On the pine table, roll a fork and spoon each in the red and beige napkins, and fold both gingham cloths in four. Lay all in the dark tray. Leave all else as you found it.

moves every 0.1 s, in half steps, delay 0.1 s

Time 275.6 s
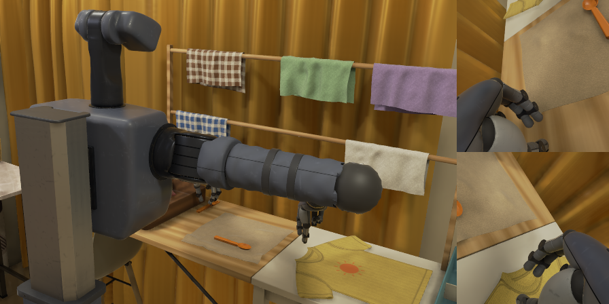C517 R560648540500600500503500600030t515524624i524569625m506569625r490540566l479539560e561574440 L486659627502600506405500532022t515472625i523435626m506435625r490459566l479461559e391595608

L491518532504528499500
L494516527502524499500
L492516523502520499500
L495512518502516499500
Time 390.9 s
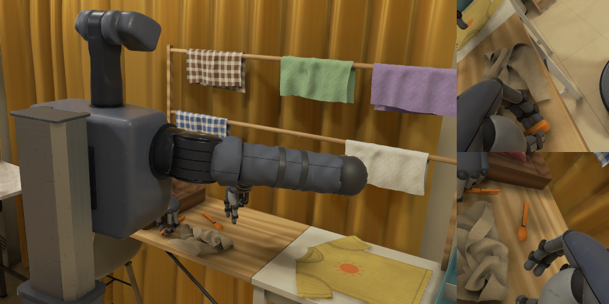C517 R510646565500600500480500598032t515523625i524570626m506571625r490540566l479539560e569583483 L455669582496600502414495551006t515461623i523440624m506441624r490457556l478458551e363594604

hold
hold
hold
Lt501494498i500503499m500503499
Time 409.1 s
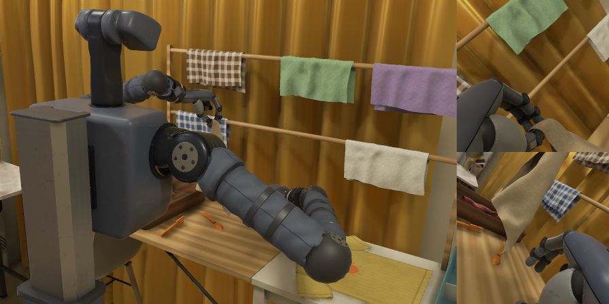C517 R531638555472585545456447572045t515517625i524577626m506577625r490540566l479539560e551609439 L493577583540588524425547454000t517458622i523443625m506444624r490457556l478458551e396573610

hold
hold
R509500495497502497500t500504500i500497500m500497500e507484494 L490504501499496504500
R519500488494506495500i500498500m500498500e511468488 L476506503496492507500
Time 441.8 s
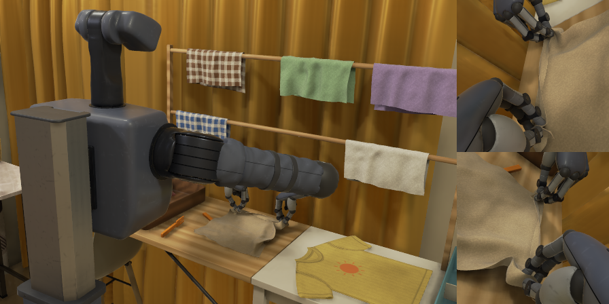C517 R555665598499600500430499571000t516545622i524557625m505555625r490543556l478542551e560594509 L515665624507599510400507505000t516455622i524444625m506444625r490457556l478458551e412601601

R507512504
L499506502
hold
hold
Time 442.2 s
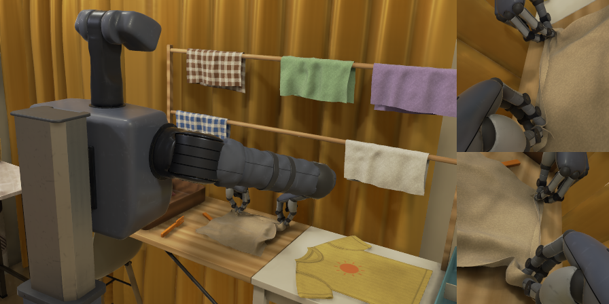C517 R556666599499600500430499571000t516545622i524556625m505555625r490543556l478542551e558596511 L516666625508599510400507504000t516455622i524444625m506444625r490457556l478458551e414603600

R506504498t501513494 L497504503
R506504500t500507497i499494498m500495497r500499502l500499501 L497504505t501493497i498505498m500505497r500501502l500501501
R508506500t499495501i500501500m501502499r500498506l501498505 L497506509t500505501i499498500m500498500r500501504l501501503
R510506499t499487502i500506500m501507500r500497507l500499506 L497506511t499514502i499493500m500493500r500503507l501502507
R508506500t499485502i500507500m501507500r500499507l501498507 L498506509t499515503i500493501m500493501r500502508l500502504
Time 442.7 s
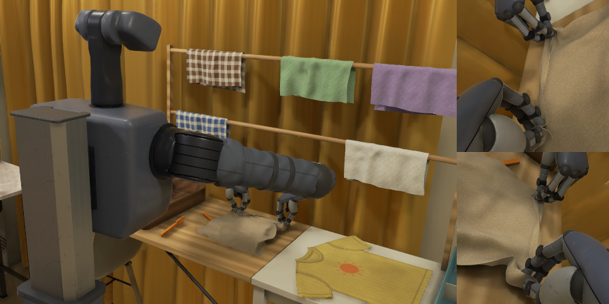C517 R557667600499600500430500571000t516544622i524557625m506557625r490542558l478541552e558596512 L515667626508599510400507504000t516456622i524444625m506443625r490458558l478459552e414603600

R505504503t500490502i500505501m500505501 L502504506t500511502i500495501m500495501l500501502
R507502502t500488500i500510500m500509500r500501503 L501502510t500511501i500492501m500492501r500500502l500500502
R509500503t500492500i500508500r500500502l500500501 L501500510t500507500r500500501
R511500503i500506500 L499500511r500500501
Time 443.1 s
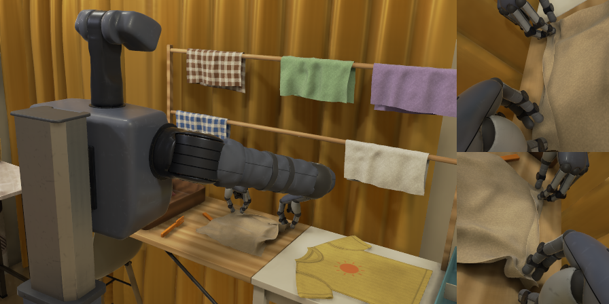C517 R559667600500600500430500571020t515529624i524564626m506564625r490541565l479539559e557597513 L515667628507599510400507503020t515470625i524436626m506436625r490460565l478461557e416603599

R509500503 L499500511l500500501
R509500503 L497500509
R507498502 L496498507
R505492496500502500500 L495492506498498501500l501500501e497488505
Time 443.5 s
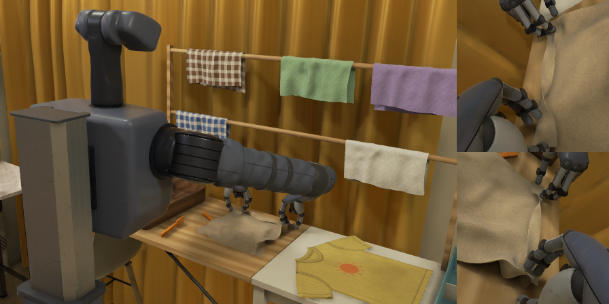C517 R561668601500600500430500571032t515523624i524570625m506570625r490540566l479539559e556597515 L515667631507599510400507503030t515475625i523431626m506431626r490460566l478460559e417603599

R502482493 L495484504498496501500
R500472487500502500500 L492474500498492501500
R498464486500504500500 L491468498497490503500
R495460483500504500500 L491466498497490503500
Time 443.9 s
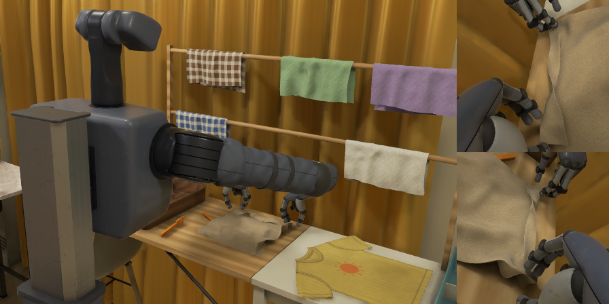C517 R562664599500600500431500572032t515523624i524570625m506570625r490540566l479539559e558595512 L514664631507599509400507500030t515476625i523431626m506431626r490460566l479460559e415601601

R496462478500504500500 L489468497496488501500t500499500i500501500m500501500
R496464468500506500500 L479472494496484501500
R494466454500506500500e527470437 L471476488495482504500
R490468434500506500500 L461476482493480504500
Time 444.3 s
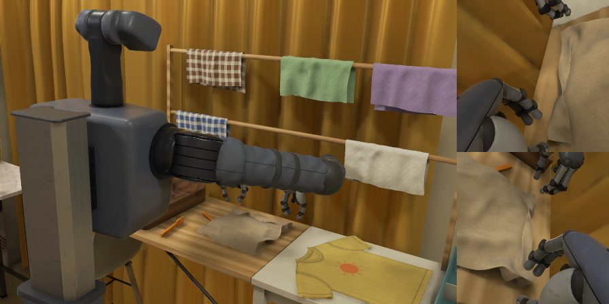C517 R561656594500600500434500575032t515523624i524570625m506570625r490540566l479539559e563591503 L511657631504600507401505490029t515475625i523432626m506431626r490460566l479460560e410596604

R489468422500508500500 L453478477492476502500
R490470417501508502500 L451480475494476502500
R489472424501508502500 L453482477494478502500e455480511
R492480440498506501500 L463486482494482502500
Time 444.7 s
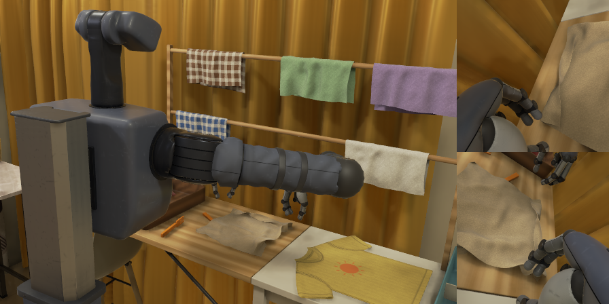C517 R559649578500600501438500579032t515523624i524570625m506570625r490540566l479539559e568585484 L501653626501600503404502473028t515475625i523432626m506432626r490460566l479460560e399592608

R494488460498504501500 L476492489495488504500
R497496482 L488498495
hold
L500502500500500500500
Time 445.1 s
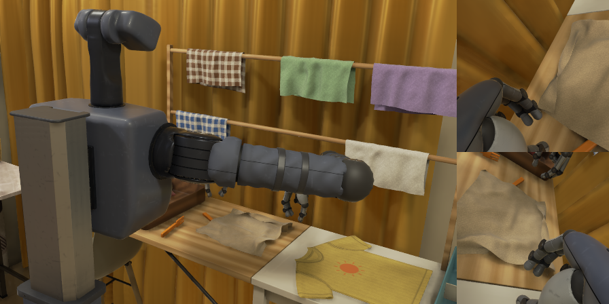C517 R558645569500600500441500581032t515523624i524570625m506570625r490540566l479539559e569582474 L495650623500600500407500464028t515475625i523432626m506432626r490460566l479460560e393589609

R500500500
hold
hold
L497506497500498500500
